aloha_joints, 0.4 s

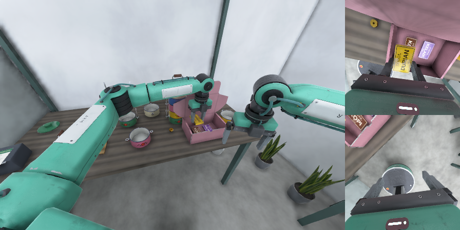R joints 103 44 -86 119 -76 97 -104, 474 -164 196, 0 0 -100, 0 -100 0, 110. L joints 94 12 -88 74 93 -94 93, 661 1 133, -1 1 -100, 52 -85 -1, 49. Torso joints 490. Base. Camera 141 19 536, 78 19 -60, 23 -97 0
[1.638, 0.215, -1.531, 1.287, 1.617, -1.649, 1.626, 0.45, 1.795, 0.772, -1.498, 2.081, -1.320, 1.691, -1.811, 1.00, 0.490, 0.000, 0.000, 0.000]

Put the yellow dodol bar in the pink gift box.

[1.622, -0.054, -1.528, 0.862, 1.574, -1.639, 1.412, 0.41, 1.796, 0.771, -1.498, 2.082, -1.319, 1.691, -1.810, 1.00, 0.490, 0.000, 0.000, 0.000]
